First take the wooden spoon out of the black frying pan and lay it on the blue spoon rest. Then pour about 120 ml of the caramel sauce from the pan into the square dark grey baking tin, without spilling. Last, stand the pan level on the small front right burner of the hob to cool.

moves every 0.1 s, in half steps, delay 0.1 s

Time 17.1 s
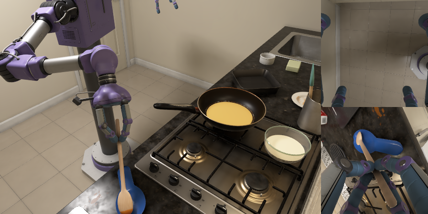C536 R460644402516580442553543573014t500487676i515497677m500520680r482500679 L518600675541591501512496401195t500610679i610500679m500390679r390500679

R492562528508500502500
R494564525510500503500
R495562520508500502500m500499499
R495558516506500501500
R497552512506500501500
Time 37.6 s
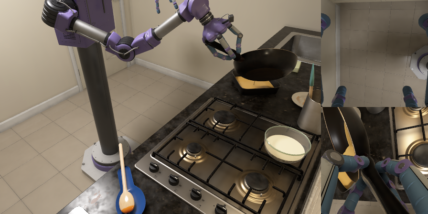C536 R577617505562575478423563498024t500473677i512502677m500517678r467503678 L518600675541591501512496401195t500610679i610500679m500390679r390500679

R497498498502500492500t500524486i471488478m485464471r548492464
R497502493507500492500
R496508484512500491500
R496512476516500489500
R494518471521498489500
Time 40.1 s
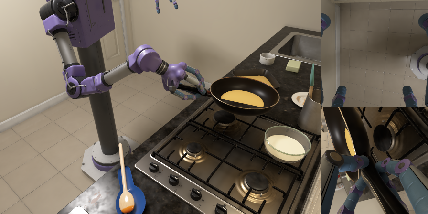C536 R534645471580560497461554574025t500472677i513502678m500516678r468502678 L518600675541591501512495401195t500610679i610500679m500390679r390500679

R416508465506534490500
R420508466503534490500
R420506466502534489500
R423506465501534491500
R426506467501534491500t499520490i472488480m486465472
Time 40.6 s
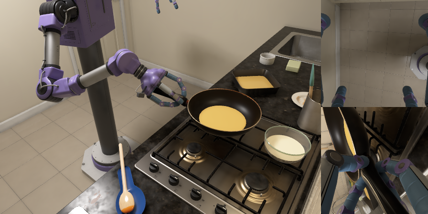C536 R512648460577558475489551585025t500472677i513502678m500516678r468502678 L518600675541591501512495401195t500610679i610500679m500390679r390500679

R433506469500532493500
R439504470497530493500
R450502474497524493500
R459502480496520495500
R472500485494514494500
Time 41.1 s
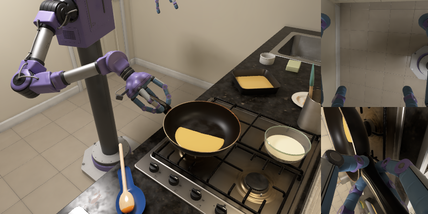C536 R495650452569559457512549586025t500472677i513502678m500516678r468502678 L518600675541591501512495401195t500610679i610500679m500390679r390500679

R485498491494508494500
R493496496
R498496496493502496500
R500496500490500497500t499520490i473487480r548493462
hold
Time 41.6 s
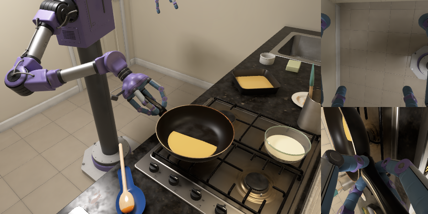C536 R492651450566559453517549585025t500472677i513502678m500516678r468501678 L518600675541591501512496401195t500610679i610500679m500390679r390500679

R500494500490500494500
hold
hold
R502500501
R501506503493500496500
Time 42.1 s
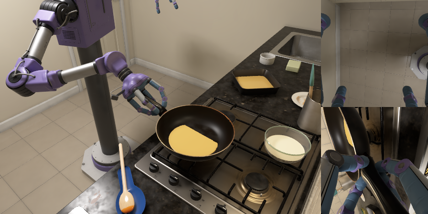C536 R492651450566558452516551584025t500472677i513502678m500516678r468501678 L518600675541591501512496401195t500610679i610500679m500390679r390500679

R501514503
R498520503
R498520503
R500516504495500497500
R501508503
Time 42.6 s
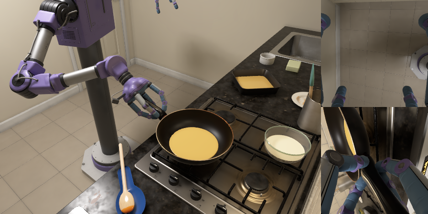C536 R492656450565559452516552584025t500472677i513502678m500516678r468501678 L518600675541591501512496401195t500610679i610500679m500390679r390500679

R502504501495500497500
hold
hold
hold
hold
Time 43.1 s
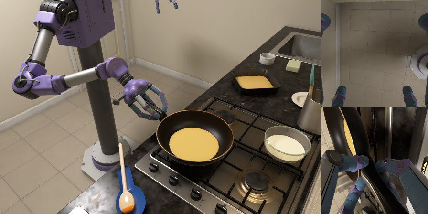C536 R492658451565558451515552584025t500472677i513502678m500516678r468501678 L518600675541591501512496401195t500610679i610500679m500390679r390500679

R500500500504500505500t499510495i486496491m495480487r528496484
Rt500501500i499500500m500499500r501500500
R500502500502500504500t500498500i502500500m500502500r499500500
Rt500496500i504500500m500504500r497500500
R500502500504500505500t500489500i517499499m499516499r491499499
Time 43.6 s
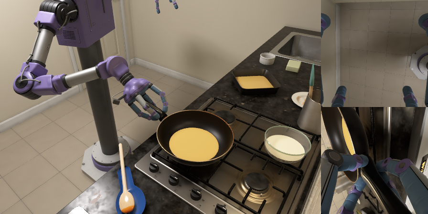C536 R492657451564561452514551585029t500470678i515502679m501518679r465501679 L517600675541591501512496401195t500610679i610500679m500390679r390500679

R500502500504500505500t500477501i535498499m499533499r479499500
R501500498502500504500t500481501i531498500m499536498r480499500
R501498498502500504500t500492501i520499501m500521500r491499501
R500492500t500503500i506500501m500504501r503500500
R500486500m500496502r507500500
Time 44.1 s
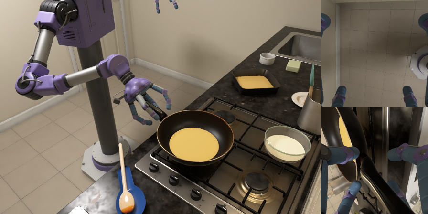C536 R492657451562564454513549586083t500450679i547500678m500552677r447500679 L518600675541591501512496401195t500610679i610500679m500390679r390500679

R498472499m500495501
R500458500
R501442498
R501432498
R496426502
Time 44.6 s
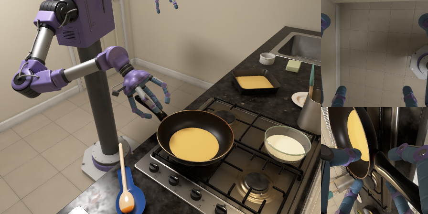C536 R492649450562564454513549586074t500453679i547500679m500547679r453500678 L518600675541591501512496401195t500610679i610500679m500390679r390500679

R491428506
R487438511
R486452512
R488470509
R491484506
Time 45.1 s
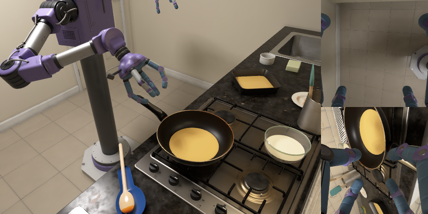C536 R489630453561564454513550586074t500453679i547500679m500547679r453500678 L518600675541591501512496401195t500610679i610500679m500390679r390500679

R498492503
hold
hold
hold
hold
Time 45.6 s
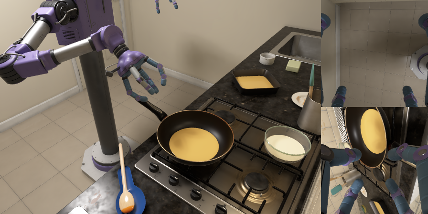C536 R489629453561564454513549586074t500453679i547500679m500547679r453500678 L518600675541591501512496401195t500610679i610500679m500390679r390500679

hold
hold
hold
hold
hold
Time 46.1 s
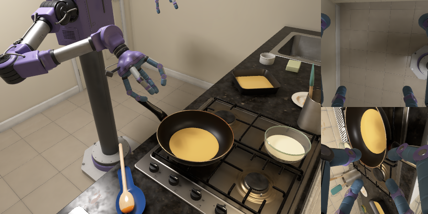C536 R489629453561564454513549586074t500453679i547500679m500547679r453500678 L518600675541591501512496401195t500610679i610500679m500390679r390500679

hold
hold
hold
hold
hold
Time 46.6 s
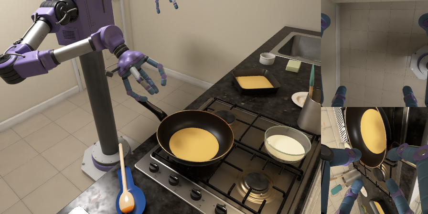C536 R489629453561564454513549586074t500453679i547500679m500547679r453500678 L518600675541591501512496401195t500610679i610500679m500390679r390500679

hold
hold
hold
hold
hold
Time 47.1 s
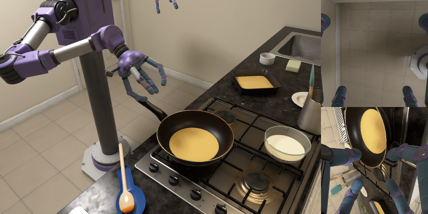C536 R489629453561564454513549586074t500453679i547500679m500547679r453500678 L518600675541591501512496401195t500610679i610500679m500390679r390500679

done
